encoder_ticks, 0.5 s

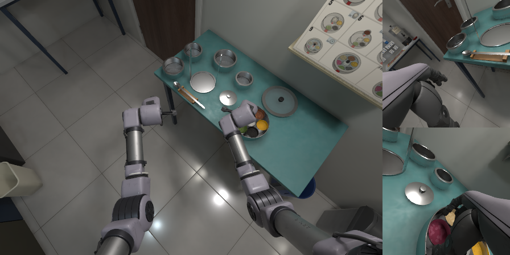R joints 10 0 76 -29 -63 55, 522 -345 862, 0 0 -100, 68 -73 0, 41, tips 15 8 124, 24 85 126, 5 43 73, -11 40 65, -27 38 58. L joints 26 -13 63 164 53 -172, 622 37 893, 0 1 -100, -100 -1 0, 96, tips 15 12 123, 26 -105 124, 5 -106 125, -16 -106 122, -40 -102 103. Torso joints 587. Base. Camera 214 -14 1674, 35 -9 -93, -26 -97 0
2165,2052,2913,1714,1337,2676,41,15,8,124,24,85,126,5,43,73,-11,40,65,-27,38,58,2348,1904,2765,3913,2654,86,96,15,12,123,26,-105,124,5,-106,125,-16,-106,122,-40,-102,103,587,0,0,2048

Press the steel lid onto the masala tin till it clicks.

2178,2211,2933,1912,1339,2584,34,15,9,124,24,84,125,5,44,74,-11,40,65,-27,38,60,2348,1904,2766,3913,2654,86,96,15,12,123,26,-105,124,5,-106,125,-16,-106,122,-40,-102,103,587,0,0,2048
